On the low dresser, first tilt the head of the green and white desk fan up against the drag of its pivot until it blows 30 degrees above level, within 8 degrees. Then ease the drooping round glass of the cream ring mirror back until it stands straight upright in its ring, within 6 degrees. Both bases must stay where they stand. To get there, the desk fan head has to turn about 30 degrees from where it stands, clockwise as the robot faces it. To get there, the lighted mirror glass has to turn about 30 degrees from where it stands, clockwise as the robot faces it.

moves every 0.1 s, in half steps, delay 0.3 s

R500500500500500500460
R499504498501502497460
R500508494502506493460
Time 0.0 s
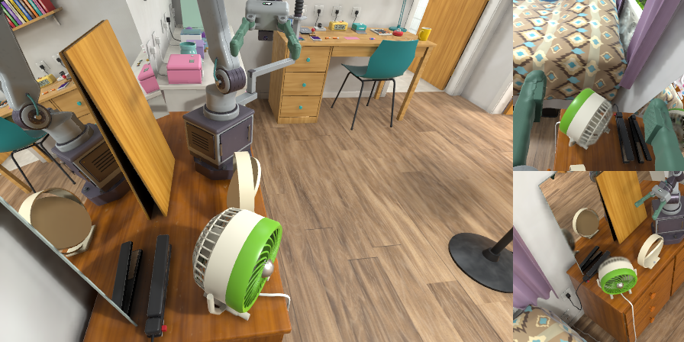C539 R507537384497535407400501503100

R500516487504510488460
R501524483507516483460
R499530479509520478460
R500532475510524473471
R500534475509524472500
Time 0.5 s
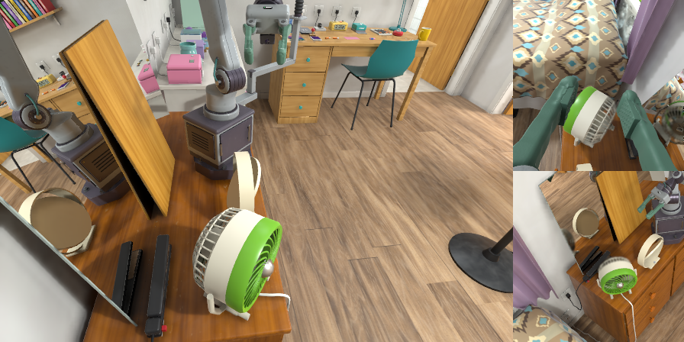C539 R507539382495538408401508509037

R500536475510524473500
R502534474508524474500
R501534477508524474500
R501534477509524472500
R502536476510522473500
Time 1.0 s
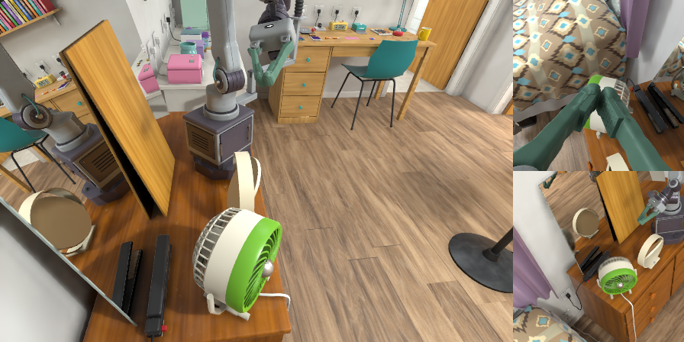C539 R507549375486549414410530532000

R502536474510522473500
R502534474510522473500
R501534477510524473500
R502534476510524473500
R502534476509524472500
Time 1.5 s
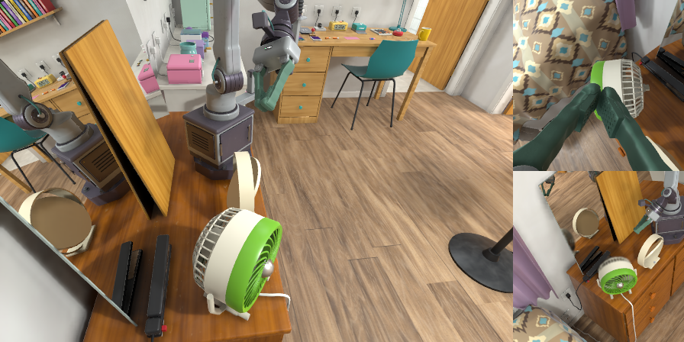C539 R507558368482561423430547554000

R502534476509524472500
R502536476510522473500
R502536476510522473500
R502534476510524473500
R502532476508524474500
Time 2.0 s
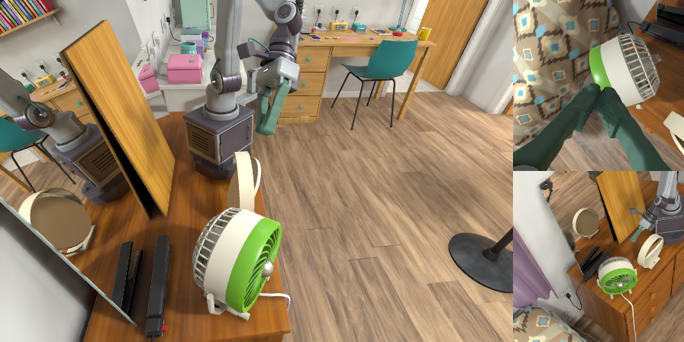C539 R508568361483573434459556572000

R502534476510522473500
R504536475510522473500
R504534475510524473500
R504532475510524473500
R504534475509522472500
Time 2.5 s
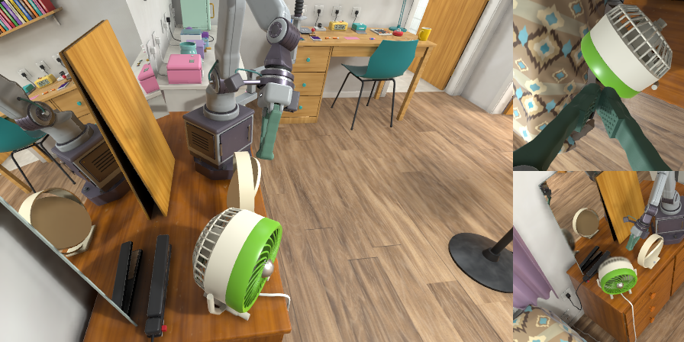C539 R509578354490583445491555583000

R502534476509522472500
R502534474510524473500
R504534473508524474500
R505532477508522474500
R504528480509520476500
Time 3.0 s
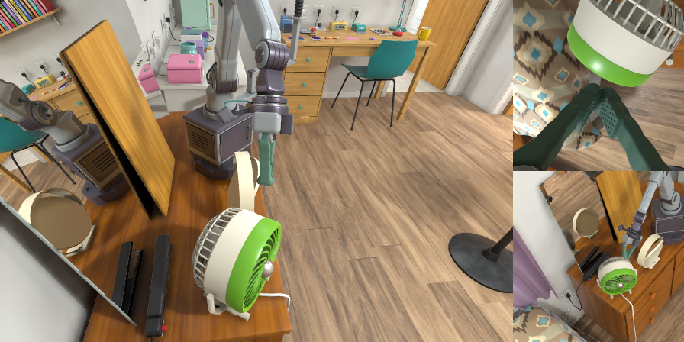C539 R510587347501589454524544586000

R504522482506516481500
R502516487504512488500
R500508494504506492500
R499502498
hold
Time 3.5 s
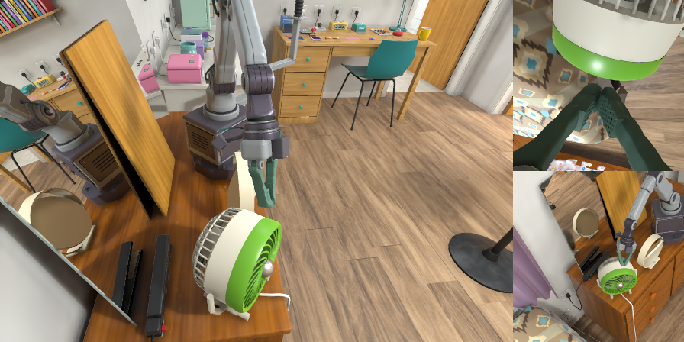C539 R510595341512591459548530582000

hold
R508510491
R514520480
R523532469
R531542460498502501500
R532550458
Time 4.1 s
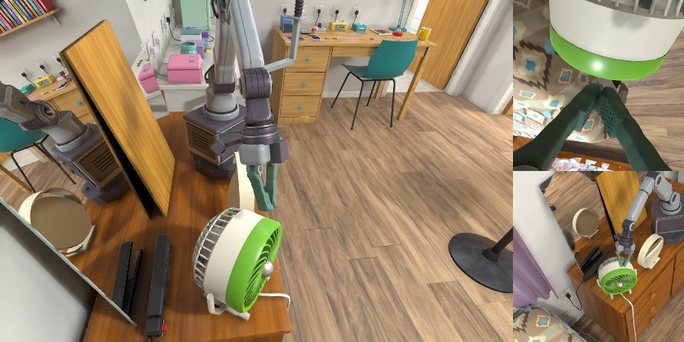C539 R511596339514591460550528582000

R526554459498500501500
R510550473
R492540490
R481520500
R475502508
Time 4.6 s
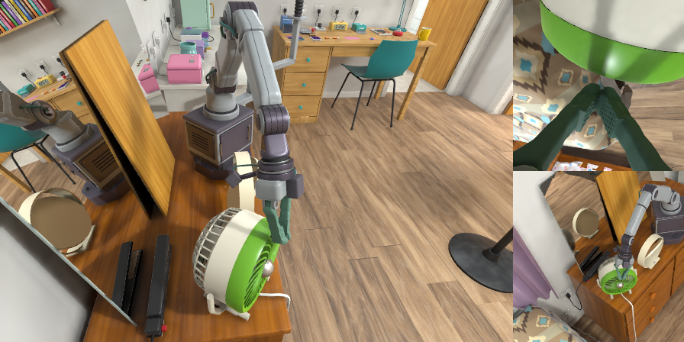C539 R518608329513591460550529582000

R477490512
R480484511501500497500
R484484510502500493500
R482482508499500492500
R482482508499500492500
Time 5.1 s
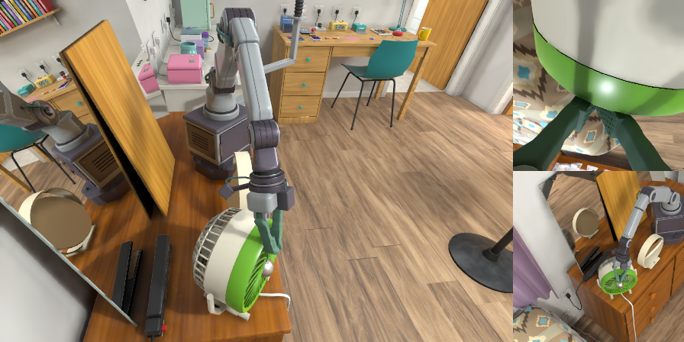C539 R514612329514590459550529581000

R482484510501498489500
R480486511501498489500
R480486511501500491500
R480488511501500491500
R480490511501500491500
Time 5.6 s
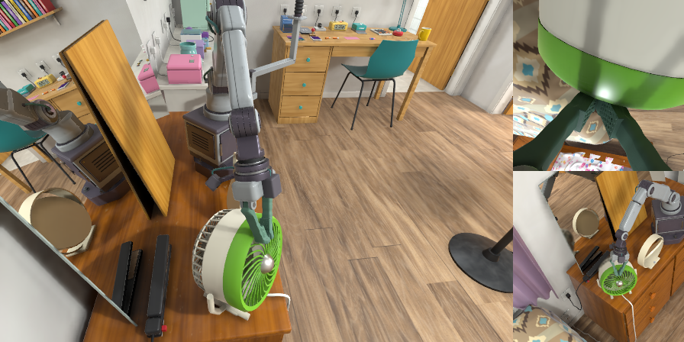C539 R509608332521589460552525582000

R479492511501500491500
R484492510501498491500
R498486507501498497500
R513478506502498506500
R516476522505492515500
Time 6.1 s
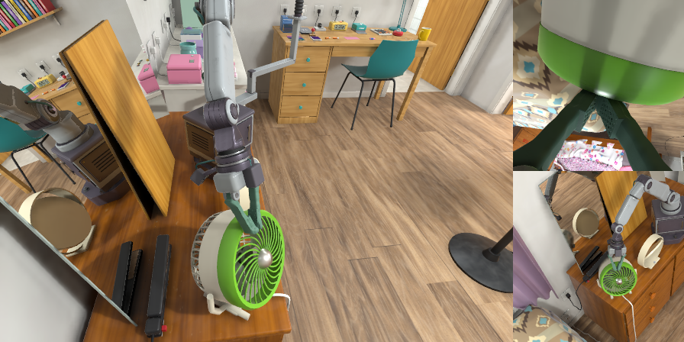C539 R504605335529587460554520582000

R512480542508488525500
R510492560510488528500
R511506570513486532500
R514514571513484533500
R515516575512484534500
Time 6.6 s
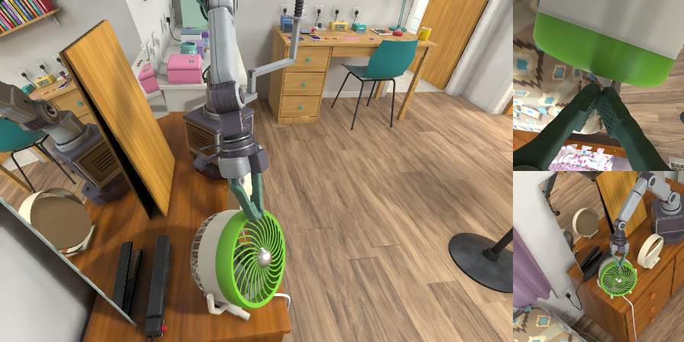C539 R506600342521592466545521586000

R515520577511486532500
R515520575513486532500
R514520573513484532500
R515518575513484532500
R515518575513486533500
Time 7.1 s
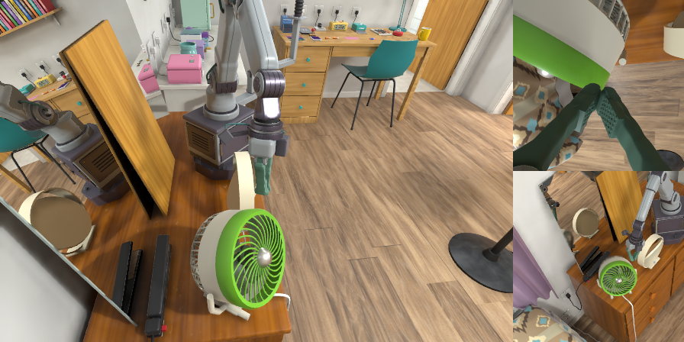C539 R510603361498597477528523593000

R515518575512486534500
R515518575511484532500
R515518575513484532500
R514520573513486532500
R514518573513486532500
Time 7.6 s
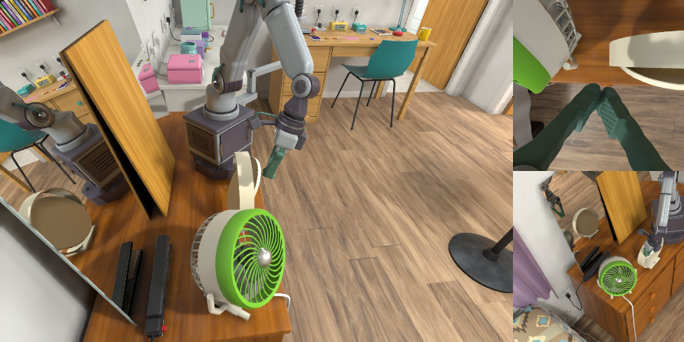C539 R514609382470594485508518598000

R515516571512486530500
R514514561511488526500
R509512546509492520500
R506508530506494513500
R503504514504498505500
